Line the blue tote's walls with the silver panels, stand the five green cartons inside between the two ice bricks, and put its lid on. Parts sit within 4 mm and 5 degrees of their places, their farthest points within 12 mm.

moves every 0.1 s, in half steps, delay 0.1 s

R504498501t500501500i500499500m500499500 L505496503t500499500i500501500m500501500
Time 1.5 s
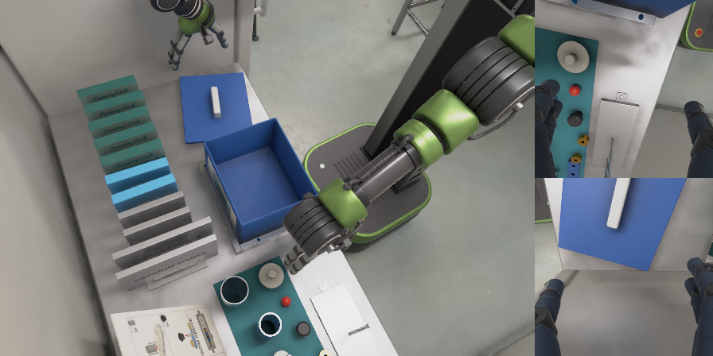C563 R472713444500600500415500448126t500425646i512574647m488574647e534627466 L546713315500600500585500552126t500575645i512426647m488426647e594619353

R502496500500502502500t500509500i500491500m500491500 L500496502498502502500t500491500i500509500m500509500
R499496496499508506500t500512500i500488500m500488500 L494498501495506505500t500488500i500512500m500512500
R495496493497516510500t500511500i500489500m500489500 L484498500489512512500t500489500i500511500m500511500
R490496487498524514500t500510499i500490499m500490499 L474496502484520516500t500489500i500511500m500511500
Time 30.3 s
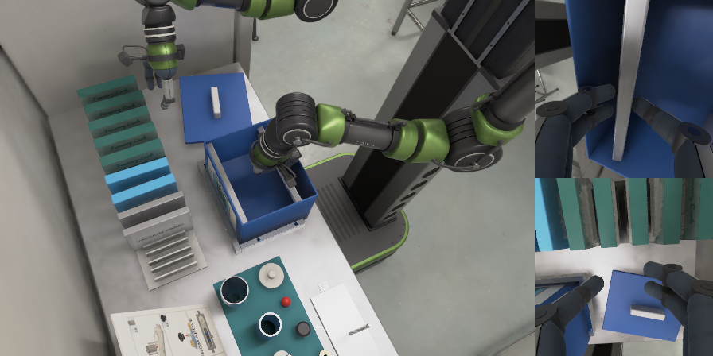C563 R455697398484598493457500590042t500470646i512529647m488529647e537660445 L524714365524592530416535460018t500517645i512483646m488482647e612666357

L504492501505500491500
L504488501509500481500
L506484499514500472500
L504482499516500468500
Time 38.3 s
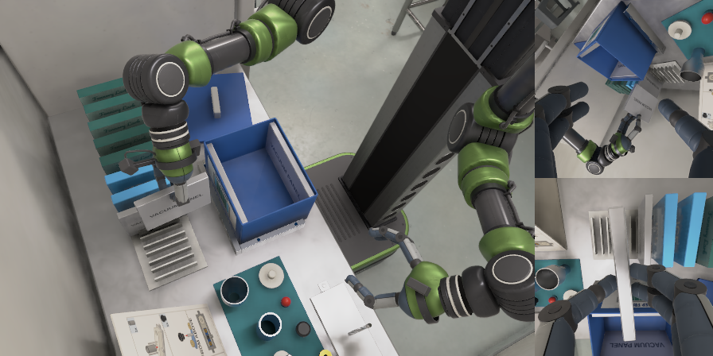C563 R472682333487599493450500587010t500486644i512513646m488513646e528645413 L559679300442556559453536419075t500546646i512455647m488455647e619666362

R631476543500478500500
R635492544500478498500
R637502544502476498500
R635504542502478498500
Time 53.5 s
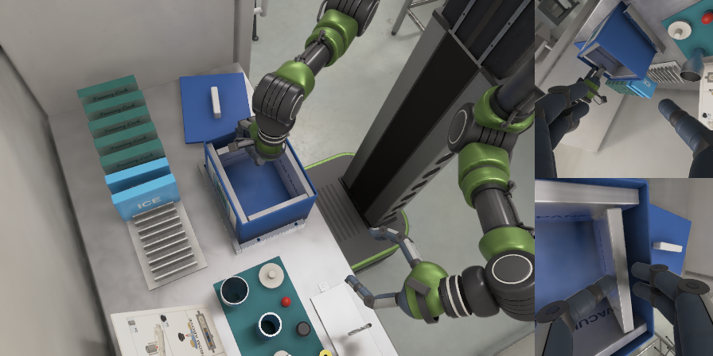C563 R505711377467582546466444576016t500483645i512517647m488516646e560664440 L559679300442556559453536419075t500546646i512455647m488455647e619666362

R491490523517500510500m500501500
R490494528513500506500
R493496523t500499501
R496498515
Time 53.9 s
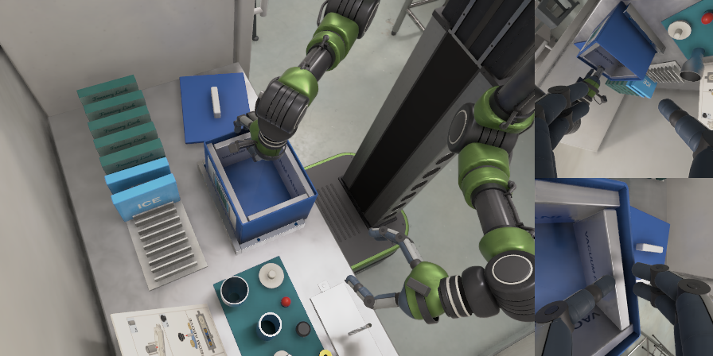C563 R504709380463575554469435569018t500482645i512517647m488517646e560664438 L559679300442556559453536419075t500546646i512455647m488455647e619666362

hold
hold
hold
R500486500
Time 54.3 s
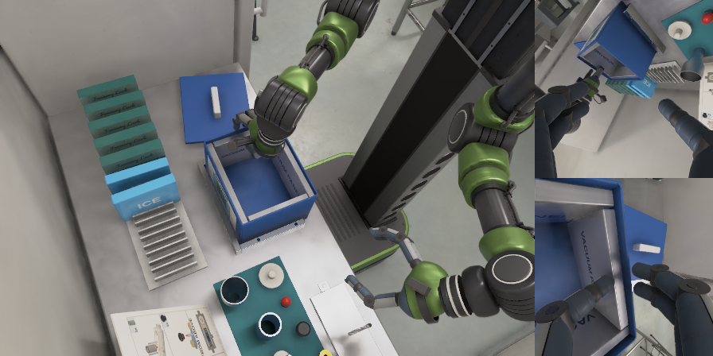C563 R503709381462575555469434568019t500481646i512517647m488517646e560664439 L559679300442556559453536419075t500546646i512455647m488455647e619666362

R498472500498500500500
R485452492494500497500
R470444484489500493500t500497500i500504500m500504501
R443454467480500489500t500494500i500506500m500506501
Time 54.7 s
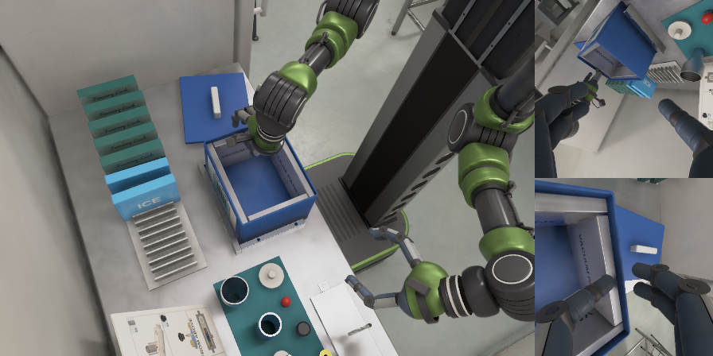C563 R502704381463576554469435570019t500481646i512517647m488517646e560664438 L559679300442556559453536419075t500546646i512455647m488455647e619666362

R419472453474500485500
R397490441467500482500m500504500
R386496435463498479500
R382502433459498479500
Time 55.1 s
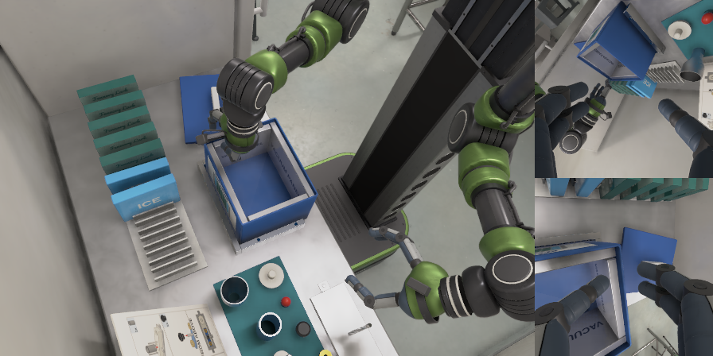C563 R489700372470586541464450578030t500476646i512523647m488523647e552661431 L559679300442556559453536419075t500546646i512455647m488455647e619666362

R382508433459498479500
R384516433459500479500
R386524433459500479500
R390528436461500479500
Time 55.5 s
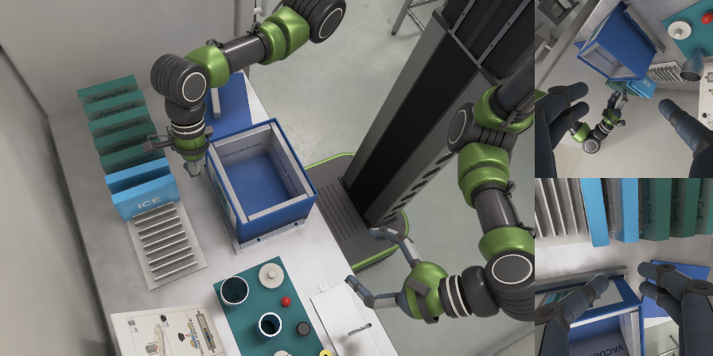C563 R469702359482596520458474587031t500475646i512523647m488524647e536654424 L559679300442556559453536419075t500546646i512455647m488455647e619666362

R397530441463498483500
R417524455470498486500
R441518468479500491500
R469510482487500494500
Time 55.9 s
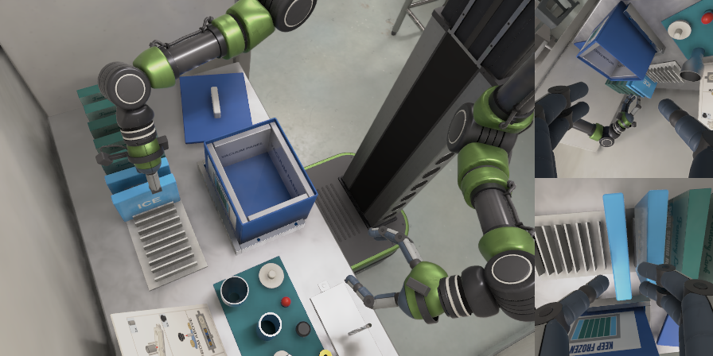C563 R452707349492600501456496590031t500475646i512523647m488524647e519641417 L559679300442556559453536419075t500546646i512455647m488455647e619666362

hold
hold
hold
hold
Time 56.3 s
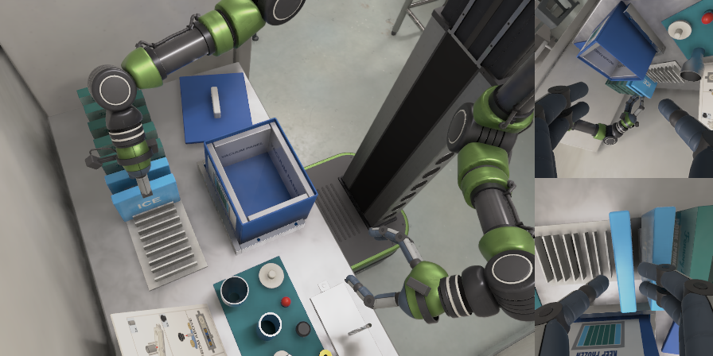C563 R449708347495600497456500590031t500475646i512523647m488524647e513635415 L559679300442556559453536419075t500546646i512455647m488455647e619666362

hold
R502508502
R502518502
R502532502498500502500
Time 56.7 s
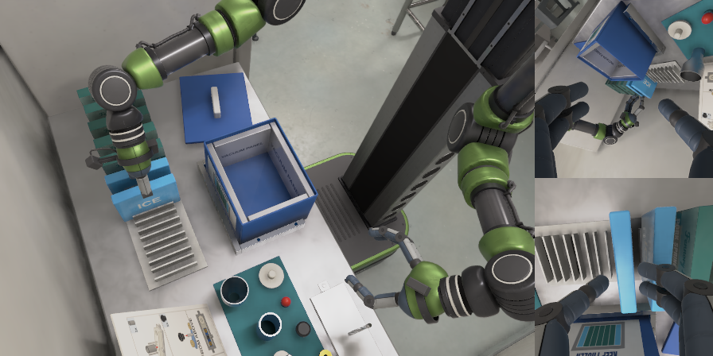C563 R449709347494600497456500590031t500475646i512523647m488524647e513635415 L559679300442556559453536419075t500546646i512455647m488455647e619666362

R502540502
R503540504
R501534504t500505500i500495500m500495500
R501522504t500506500i500494500m500494500
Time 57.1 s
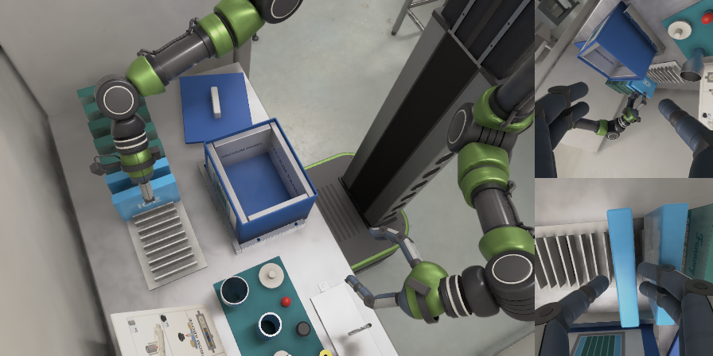C563 R449714347494600497456500590031t500475646i512523647m488524647e512634414 L559679300442556559453536419075t500546646i512455647m488455647e619666362

R501512506t500506500
Rt500506500i500494500m500494500
R503502506t500502499i500498499m500499499
Rt500509496i500493497m500494497
